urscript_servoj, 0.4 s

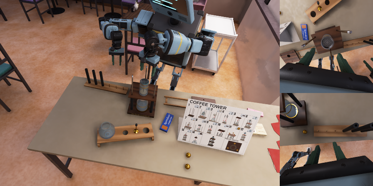R joints 91 80 -58 136 -98 82 -149, 404 -319 212, 29 12 -95, 40 -92 0, 42. L joints 139 2 -93 60 110 -99 45, 552 -14 366, 2 -1 -100, -25 -97 0, 72. Torso joints 413. Base. Camera 1260 225 993, -62 -24 -74, -41 91 5
servoj([1.5852, 1.3951, -1.0073, 2.3715, -1.7018, 1.4395, -2.5961]) # right
rq_move(157) # right
servoj([2.4206, 0.0318, -1.6158, 1.0432, 1.9216, -1.7242, 0.7826]) # left
rq_move(88) # left
set_torso([0.413])
set_base([0.000, 0.000, 0.0000])

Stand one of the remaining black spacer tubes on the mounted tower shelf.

servoj([1.4180, 1.6479, -1.1157, 2.2559, -1.8309, 0.8725, -2.7710]) # right
servoj([2.5201, 0.1640, -1.5897, 1.2148, 2.0036, -1.7793, 0.8447]) # left
set_torso([0.411])
